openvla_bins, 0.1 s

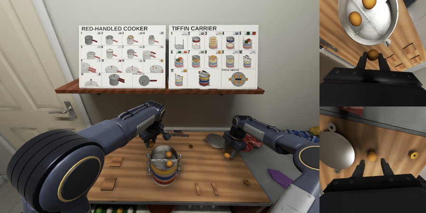R 413 270 685, 0 86 51, 26 50 -83, 47. L -49 189 592, -12 78 62, -75 34 -57, 33. Base. Head 0 31. Camera 653, 0 -86 -51

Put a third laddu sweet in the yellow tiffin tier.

128 128 128 128 128 128 109 137 130 124 129 126 128 73 128 128 128 128 128
